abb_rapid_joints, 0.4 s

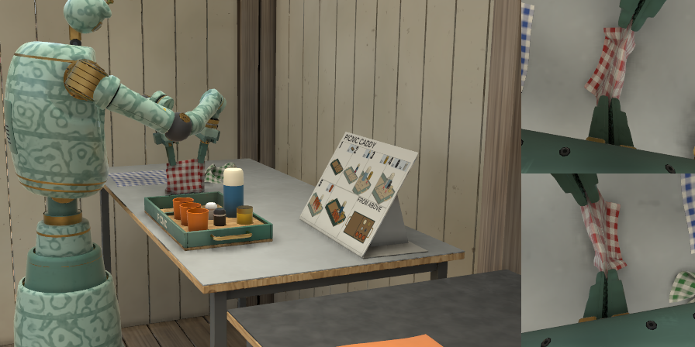R joints 65 3 -57 71 114 -138 -72, 483 -1 120, -20 8 -98, 0 100 8, 2. L joints 71 10 -84 110 105 -134 146, 379 -2 117, 20 9 -98, 3 -100 -8, 3. Torso joints 339. Base. Camera -256 -2447 556, 36 91 -19, 93 -37 0
T_ROB_R: MoveAbsJ [65.2,2.6,-56.6,70.9,113.5,-137.7,-71.6], vmax, fine, tool0;
T_ROB_R: g_MoveTo 2.3;
T_ROB_L: MoveAbsJ [70.7,9.8,-83.9,110.0,104.8,-134.4,145.7], vmax, fine, tool0;
T_ROB_L: g_MoveTo 2.5;
Set_torso [339.5];
Set_base [0.0,0.0,0.0];

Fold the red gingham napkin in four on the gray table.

T_ROB_R: MoveAbsJ [55.9,9.6,-48.6,76.7,106.4,-130.9,-83.0], vmax, fine, tool0;
T_ROB_R: g_MoveTo 1.0;
T_ROB_L: MoveAbsJ [69.5,-2.3,-89.4,94.0,103.7,-136.1,146.6], vmax, fine, tool0;
T_ROB_L: g_MoveTo 1.2;
Set_base [0.0,0.1,0.0];
